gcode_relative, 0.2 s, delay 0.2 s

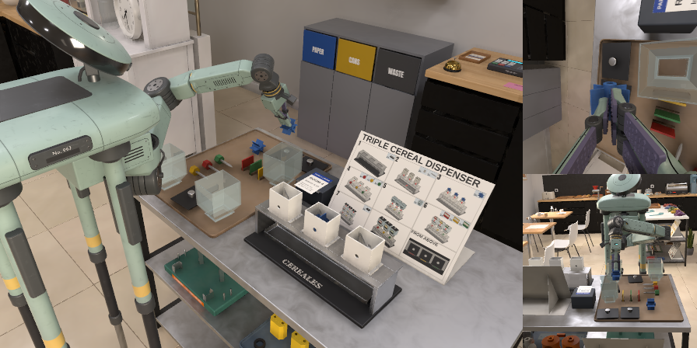R 793 -38 224, 47 -1 -88, -88 -8 -47, 2. Base. Camera -250 -960 892, 59 59 -54, 71 -71 0

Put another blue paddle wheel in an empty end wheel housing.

G91 G1 X-21.9 Y-40.6 Z11.5 A-2.3 B2.3 C5.7 S0.0
